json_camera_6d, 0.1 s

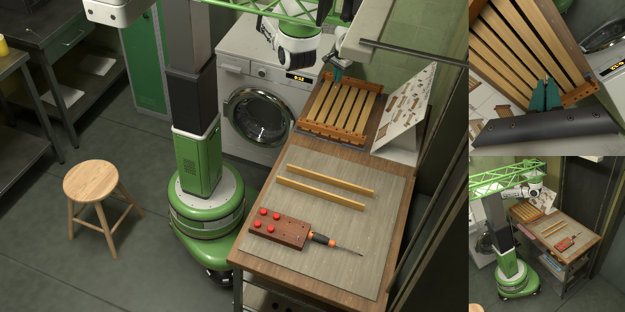R 467 -353 2085, 1 68 73, -62 -57 54, 7. Base. Camera 2311, -1 -68 -73
{"arm": {"position": [0.467, -0.353, 2.085], "rotation": [-0.784, 0.461, -0.417, -0.621, -0.567, 0.541], "gripper": 0.007}, "base": [0.000, 0.000, 0.000]}

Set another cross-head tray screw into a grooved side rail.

{"arm": {"position": [0.478, -0.402, 2.128], "rotation": [-0.645, 0.566, -0.513, -0.764, -0.468, 0.444], "gripper": 0.000}, "base": [0.000, 0.000, 0.000]}
